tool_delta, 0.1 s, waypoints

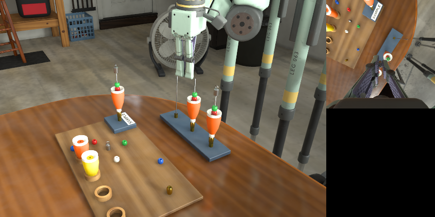R 60 291 709, -1 100 0, 50 1 87, 9. Base. Camera 1258, 0 49 87, 100 -1 0

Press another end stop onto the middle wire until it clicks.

R495511494499500511491 B499500500
